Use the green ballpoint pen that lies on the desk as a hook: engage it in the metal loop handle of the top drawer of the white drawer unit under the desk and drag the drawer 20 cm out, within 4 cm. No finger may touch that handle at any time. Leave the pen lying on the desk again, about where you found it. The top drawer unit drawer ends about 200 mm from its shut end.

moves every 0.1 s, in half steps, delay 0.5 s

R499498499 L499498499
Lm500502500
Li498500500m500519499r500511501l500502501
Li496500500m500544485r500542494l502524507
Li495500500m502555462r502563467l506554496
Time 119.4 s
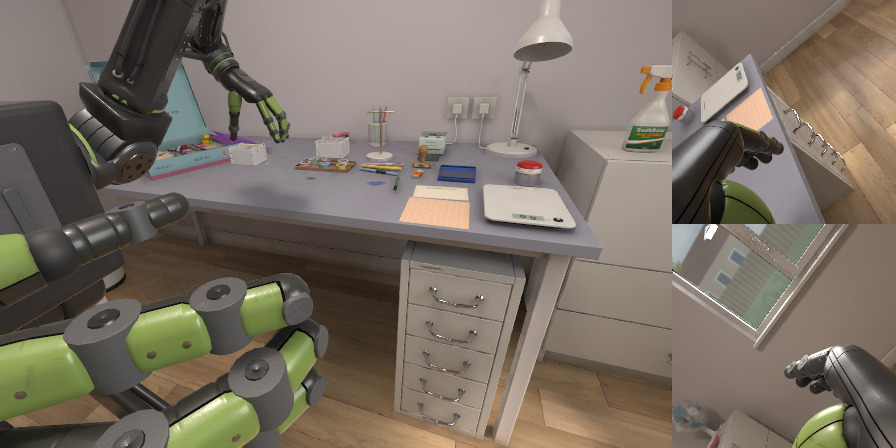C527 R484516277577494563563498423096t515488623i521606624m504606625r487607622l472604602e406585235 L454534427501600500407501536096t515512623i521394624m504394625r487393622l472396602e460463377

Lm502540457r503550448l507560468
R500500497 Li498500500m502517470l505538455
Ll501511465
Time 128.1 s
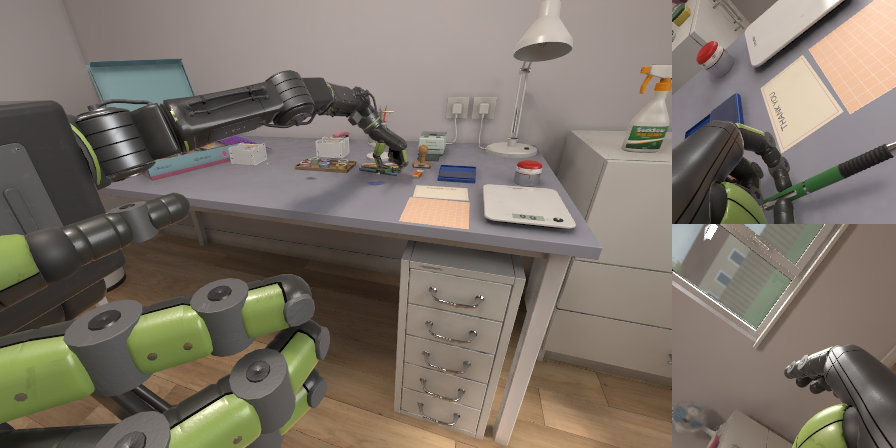C527 R484516277577494563563498423096t515488623i521606624m504606625r487607622l472604602e406585234 L536575474500600500404500528000t517463605i522445608m506455563r490457556l478458551e473516423

L533432434531506486500t504488494i499513490
L538434425534506486500t504486493i500515489
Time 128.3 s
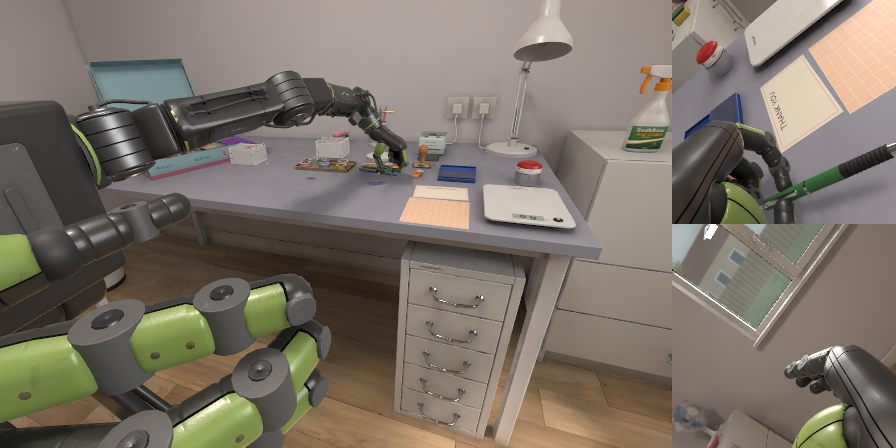C527 R484516277577494563563498423096t515488623i521606624m504606625r487607622l472604602e406585234 L536575474500600500404500528000t518463605i523445607m506455563r490457556l478458551e473516423

L540442421534504486500t504484491i503516488
L543450412533502487500t502481489i504517487
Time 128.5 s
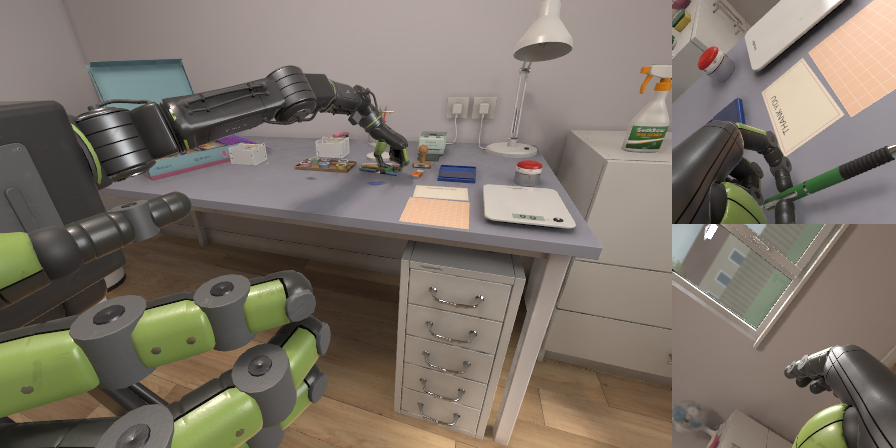C527 R484516278577494563563498423096t515488623i521606624m504606625r487607622l472604602e406585234 L538571471504600506405502530000t518464606i523445607m506455563r490457556l478458551e477510416

L544460408533502487500t502480488i505518486
L546470404533500487500i505519485
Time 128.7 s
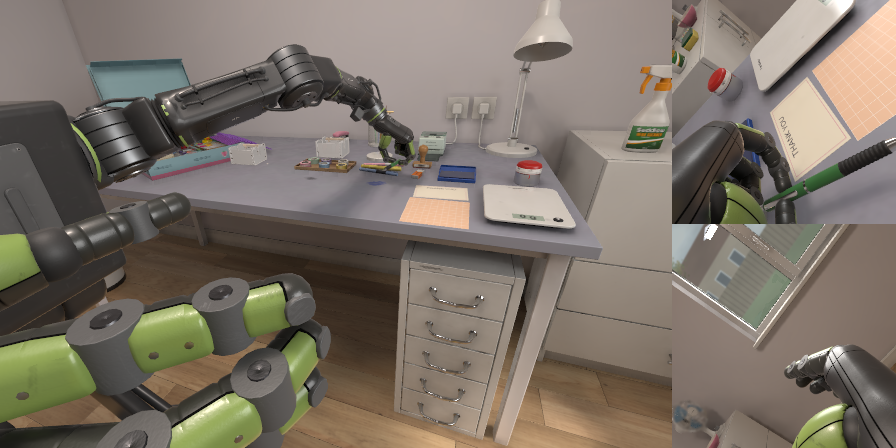C527 R484516277577494563563498423096t515488623i521606624m504606625r487607622l472604602e406585234 L542564465510598518405503532000t519464605i520445607m506455563r490457556l478458551e481502404

L546478404531498486500
L546486401530498487500
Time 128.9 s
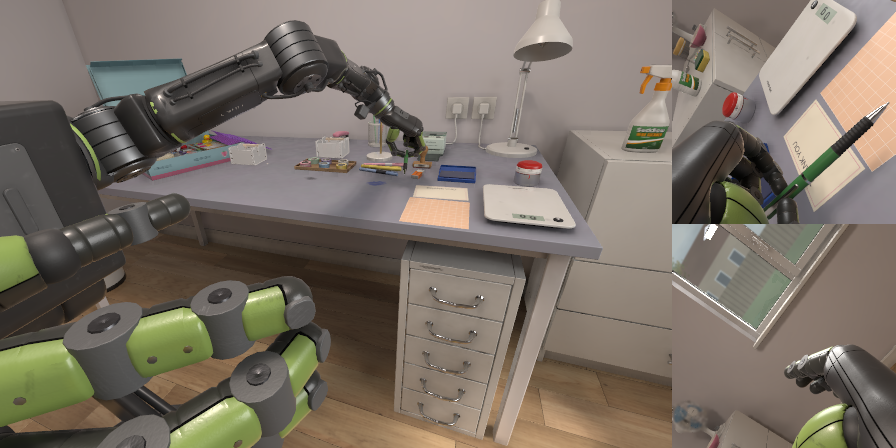C527 R484517277577494563563498423096t515488623i521606624m504606625r487607622l472604602e406585234 L546559459514595527406504534000t520464605i519445607m506455563r490457556l478458551e482499397

L546494401531498489500t501482490i504518487e485522400
L546502398533498487500t501487493i504514490m500500499l500500499e478514412
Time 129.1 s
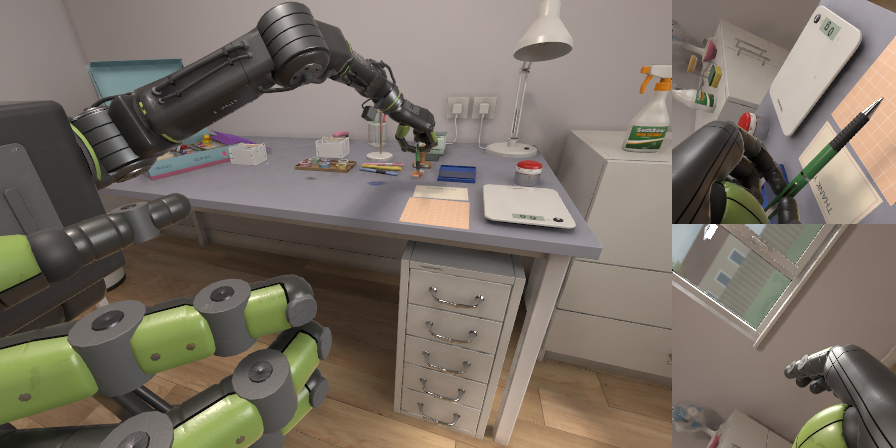C527 R485517277577494563563498423096t515488623i521606624m504606625r487607622l472604602e406585234 L552553447520589541407505535000t520463605i519445607m506455563r490457556l478458551e483494377

L544508400533496487500t500491496i502511493m500499498r500499499e475510426
L540516401534494489500t500493497i502509494m500500499e479524433
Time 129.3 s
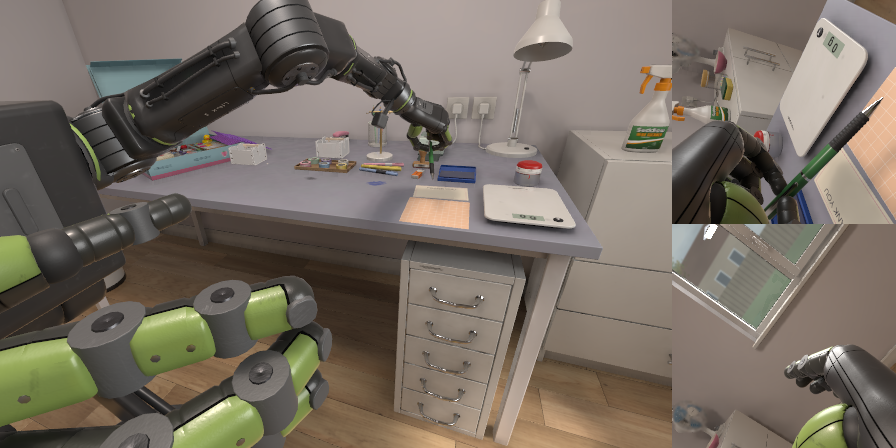C527 R485517277577494563563498423096t515488623i521606624m504606625r487607622l472604602e406585235 L557551437524582551407505535000t521463605i519445607m506455563r490457556l478458551e483495364

L539524403535494490500
L534536407535494490500t501491496i501510493l501500501
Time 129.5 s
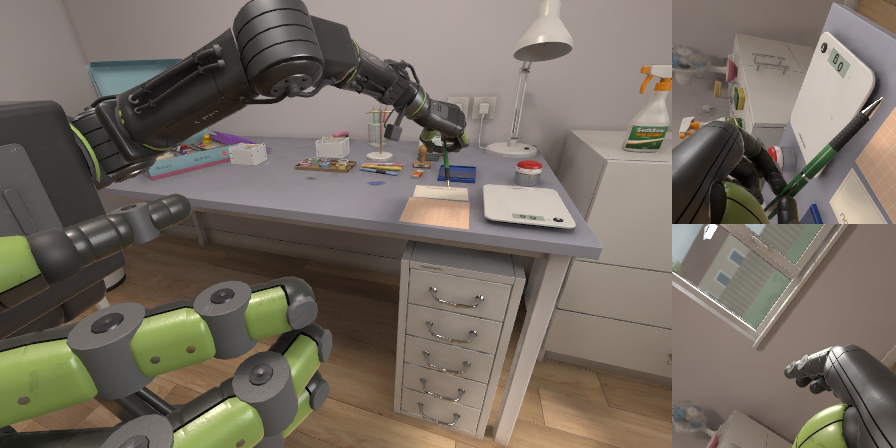C527 R485517277577494563563498423096t515488623i521606624m504606625r487607622l472604602e406585235 L563550427527575561407505535000t520463605i519445607m506455563r490457556l478458551e481497353

L531544415535494490500m500500501r500501501
L526550424535494490500t501488494i502512491
